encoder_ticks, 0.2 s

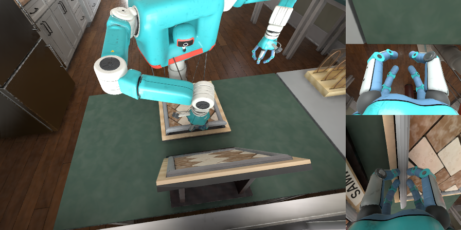R joints 80 43 -77 84 -84 83 121, 493 -167 62, -13 5 -99, -41 91 10, 23, tips 0 -18 123, 19 0 123, 0 19 124, -19 0 124. L joints 52 87 -51 134 -90 85 -5, 327 340 106, 0 0 -100, 43 -90 0, 36, tips 0 25 123, 24 0 123, 0 -24 123, -24 0 123. Torso joints 404. Base. Camera 780 -395 629, -54 23 -81, 46 89 -5
2961,2543,1167,3003,1090,2998,3421,23,0,-18,123,19,0,123,0,19,124,-19,0,124,2639,3040,1472,3572,1026,3013,1990,36,0,25,123,24,0,123,0,-24,123,-24,0,123,404,0,0,2048

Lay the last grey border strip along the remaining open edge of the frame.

2957,2537,1165,2991,1086,2994,3412,8,0,-8,119,3,1,115,-2,1,115,1,1,114,2639,3040,1472,3572,1026,3012,1990,36,0,24,123,24,0,123,0,-24,124,-24,0,123,404,0,0,2048
